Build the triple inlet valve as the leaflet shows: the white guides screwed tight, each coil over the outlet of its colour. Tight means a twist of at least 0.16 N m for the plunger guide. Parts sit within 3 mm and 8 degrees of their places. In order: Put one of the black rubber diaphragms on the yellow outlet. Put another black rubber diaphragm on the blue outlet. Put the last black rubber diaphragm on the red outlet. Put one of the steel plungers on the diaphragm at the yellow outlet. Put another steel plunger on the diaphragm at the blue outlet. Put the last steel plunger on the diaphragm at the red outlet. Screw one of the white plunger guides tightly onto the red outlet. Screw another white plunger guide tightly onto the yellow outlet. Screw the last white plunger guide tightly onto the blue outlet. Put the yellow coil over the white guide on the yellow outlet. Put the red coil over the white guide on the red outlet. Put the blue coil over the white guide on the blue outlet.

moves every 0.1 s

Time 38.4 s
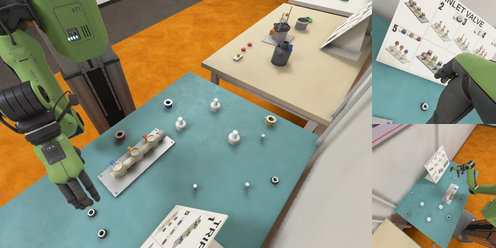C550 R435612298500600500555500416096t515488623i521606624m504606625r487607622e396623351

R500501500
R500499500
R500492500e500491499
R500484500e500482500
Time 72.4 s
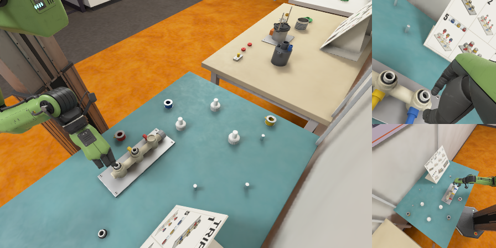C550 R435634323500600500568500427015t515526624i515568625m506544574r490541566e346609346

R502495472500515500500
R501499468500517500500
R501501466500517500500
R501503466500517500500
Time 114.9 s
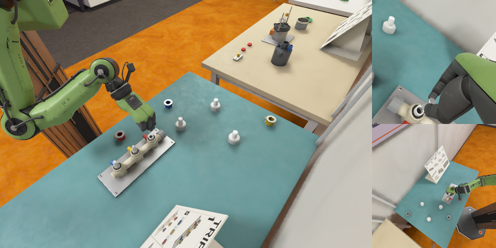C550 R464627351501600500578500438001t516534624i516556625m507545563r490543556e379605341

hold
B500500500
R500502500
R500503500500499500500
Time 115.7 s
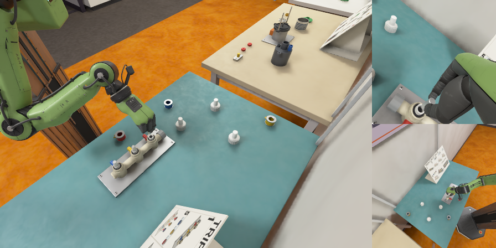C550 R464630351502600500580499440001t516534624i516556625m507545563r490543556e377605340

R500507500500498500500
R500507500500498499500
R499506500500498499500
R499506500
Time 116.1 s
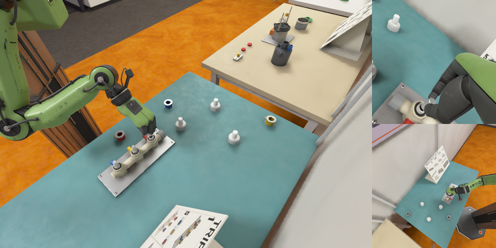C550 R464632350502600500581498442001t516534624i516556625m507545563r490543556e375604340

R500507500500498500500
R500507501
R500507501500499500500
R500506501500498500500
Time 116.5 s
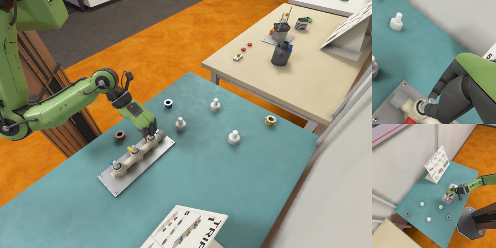C550 R464635350502600500583498444001t516534624i516556625m507545563r490543556e374605340

R500506500
R500505500
hold
hold
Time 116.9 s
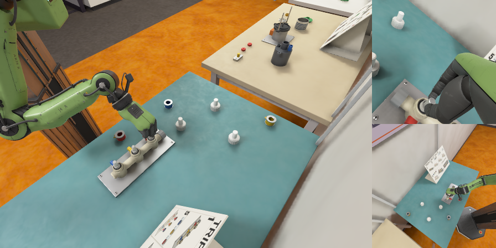C550 R464636350502600500583498444001t516534624i516556625m507545563r490543556e373605340

Rt501510498i501490497
Rt501504499i501496499
Rt500499500i501500500
R500499501t500498500i500501500
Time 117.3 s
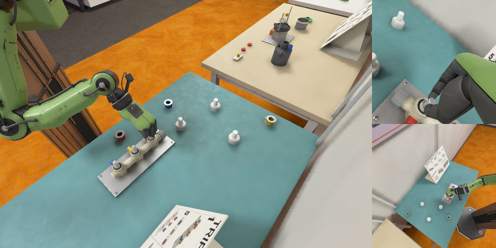C550 R464636350502600500583498444003t515533624i517557626m507545562r490543556e373605340

R500493501500502500500t500497500i499503500
R504487501500504500500t500497500i499504500
R516483502501506499500t500491500i499512499m500500502r500499503
R531483503503507498500t500483500i499519499m500499507r500498506
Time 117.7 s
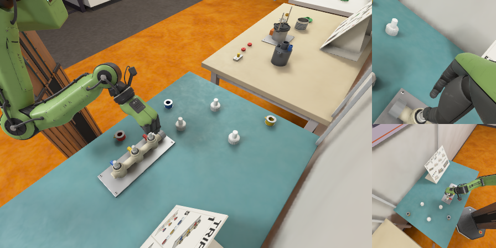C550 R469629351504600501579498439015t515526624i515566625m507545564r490542558e378605341

R544490504504505498500t500485500i500518500m500499505r500497507
R551497505505503497500m500499507r500499505
R553501506505502496500i500504500m500500506r500500504
R553503505505501496500
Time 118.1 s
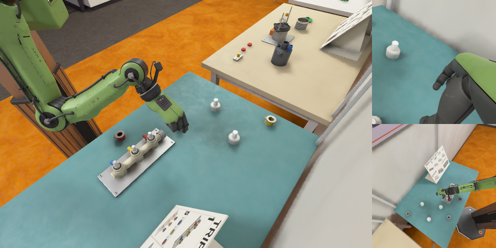C550 R491628352508599508576499435033t515513624i515580625m507543573r490541565e397608350

R553504505505500496500
R553505505505500495500
R553506504505501495500
R553506504505501496500
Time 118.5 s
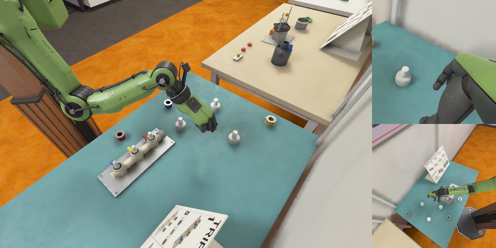C550 R515630354514598516576500434034t515513624i515580625m507544574r490541566e415604357

R553506504505501496500
R552508504505501495500
R545512503504500496500
R536516502503500497500
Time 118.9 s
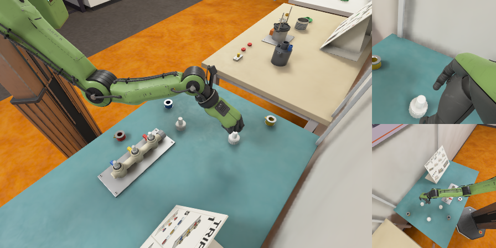C550 R534633356518596522575501434034t515513624i515580625m507544574r490541566e433595364

R521516500502500497500
R507514499
R500509499
R499504499
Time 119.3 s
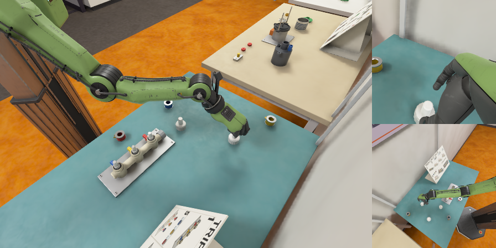C550 R540638356520595524575500434034t515513624i515580625m507544574r490541566e437592365

hold
hold
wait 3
R500501499
hold
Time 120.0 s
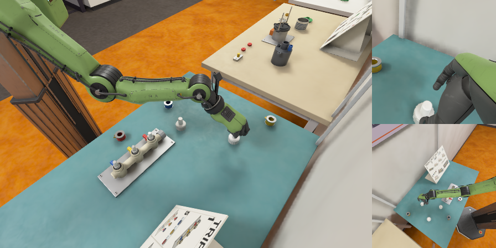C550 R540638355521595523575500434034t515513624i515580625m507544574r490541566e437592365

hold
hold
R502505502500499500500
R504511503500498500500
R503520502
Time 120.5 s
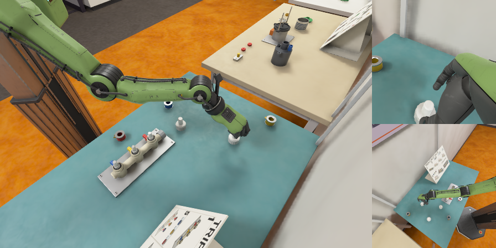C550 R541640356520595524576500435034t515513624i515580625m507544574r490541566e438591365

R501526501500498500500
R500525500
R500521499500499500500
R499515499
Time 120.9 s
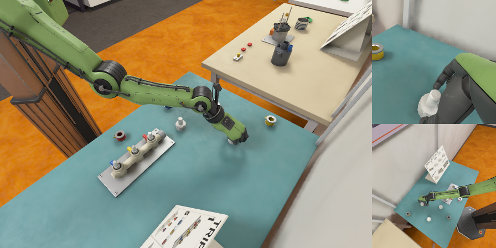C550 R541650356520595524577500437034t515513624i515580625m507544574r490541566e440589367

R499511500
hold
hold
hold
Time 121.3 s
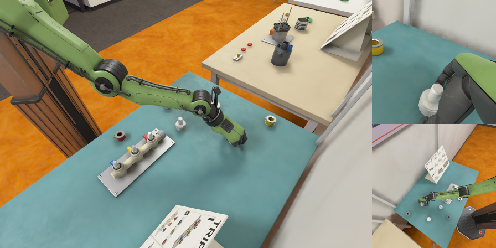C550 R541652356520595524578500437034t515513624i515580625m507544574r490541566e441588367

Rt500506500i500495500
hold
Rt500505500i500495500
Rt500504500i500495500
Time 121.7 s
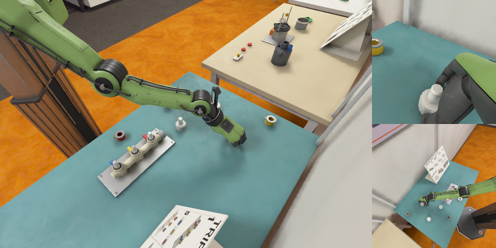C550 R541652356520595524578500437026t515518624i515576625m507544574r490541566e441589367

Ri500495500
Rt500499500i500501500
Rt500505499i501495499
Rt500512498i501488498m500500497r500500497
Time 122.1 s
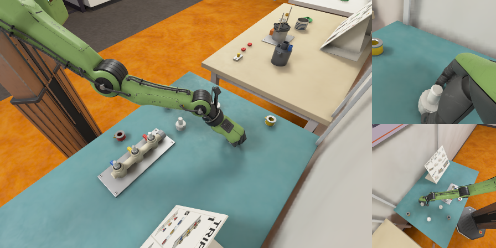C550 R541652356520595524578500437023t515520624i515573625m507544574r490541566e441589367

Rt501517497i502483496
Rm500500497r500500497
R500498500t502517496i502483496m500500497r500500497
R499491500m500500497
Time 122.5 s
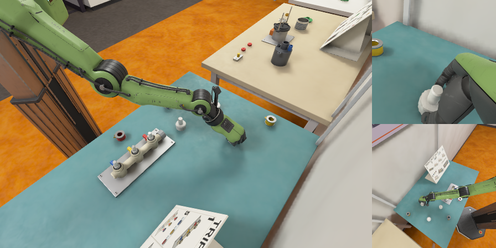C550 R541651356520595524578500437022t515521624i516572625m507544569r490541561e440589367

R492486499500502500500m500500497r500500497
R480483498500503500500m500500497
R469482497500504500500t502516497m500500497r500501497
R459482496500505500500
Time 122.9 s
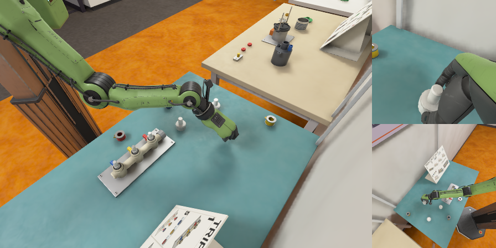C550 R531643355521595523574500433022t515521624i515572625m507544565r490541558e430597364

R452484496500505500500m500501497r500501498
R449486496500506500500
R448487496500506500500r500501499
R447487496500506501500
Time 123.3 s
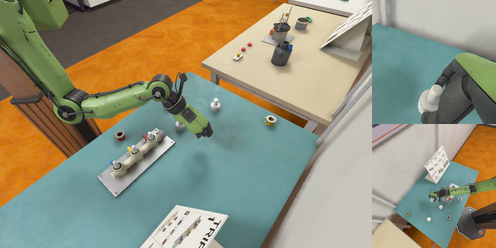C550 R508636353524595521568499427022t515521624i515572625m507545563r490543556e409607356

R448488496500506501500
R448488496500507501500
R448488495501507500500
R448488495500507500500
